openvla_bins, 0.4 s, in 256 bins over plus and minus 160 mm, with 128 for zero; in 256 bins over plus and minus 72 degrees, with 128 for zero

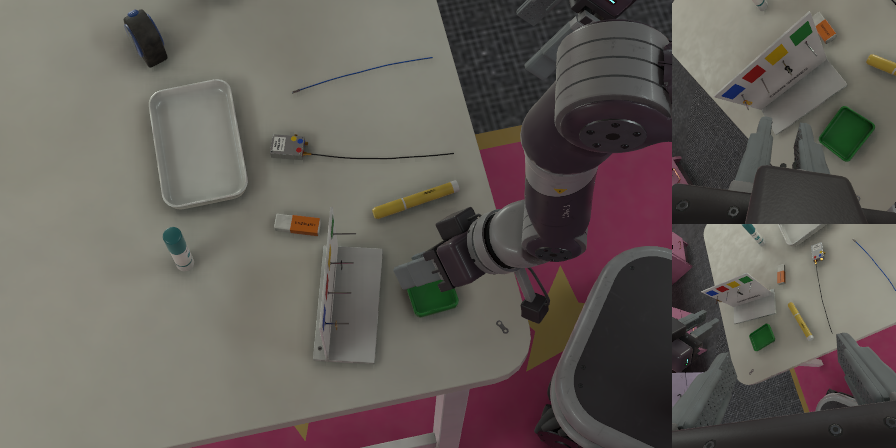R 232 -215 1298, -58 56 59, 2 -71 70, 94. L 94 54 1321, -59 24 77, 68 -38 63, 24. Camera 1400, -6 -41 -91

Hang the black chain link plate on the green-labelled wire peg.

128 128 128 128 128 128 255 117 124 166 154 118 86 64
